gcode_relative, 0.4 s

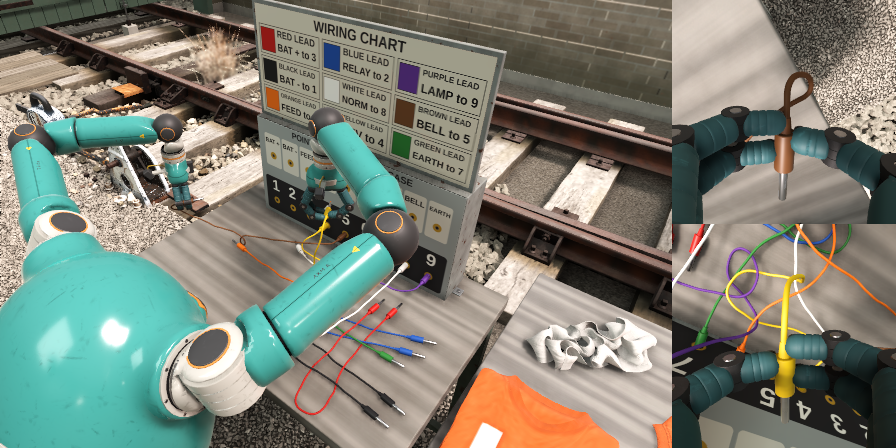R 521 -62 1051, 0 0 -100, -50 87 0, 4, tips 0 -11 128, 12 9 130, -12 12 130. L 436 380 939, -1 0 -100, 56 83 0, 4, tips 0 12 128, 12 -7 129, -12 -11 131. Base. Camera -146 -602 1705, 63 48 -62, 62 -79 1

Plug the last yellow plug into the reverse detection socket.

T1 G91 G1 X42.9 Y-24.8 Z0.0 A-0.3 B-0.4 C-24.8 S0.0
T2 G91 G1 X0.0 Y0.0 Z0.0 A0.0 B0.0 C0.0 S0.0
